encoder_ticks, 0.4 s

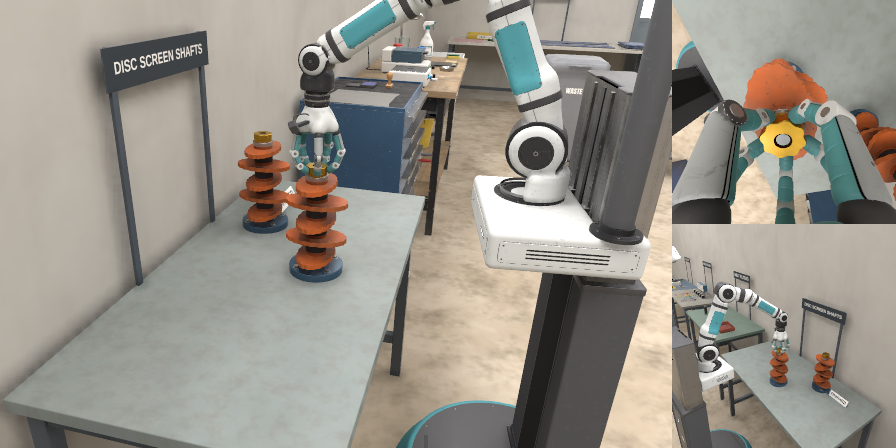R joints 13 15 108 0 57 64, 540 -107 282, 0 0 -100, 24 -97 0, 44, tips 0 -30 146, 26 -14 146, 17 24 145, -15 26 146, -31 -5 146. Torso joints 688. Base. Camera 332 1154 703, 11 -91 -41, -99 -13 2
2193,2223,3277,2050,2692,2771,44,0,-30,146,26,-14,146,17,24,145,-15,26,146,-31,-5,146,688,0,0,2048

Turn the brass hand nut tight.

2193,2218,3278,2049,2698,2777,41,0,-31,146,26,-14,146,17,24,146,-16,26,146,-31,-6,146,687,0,0,2048
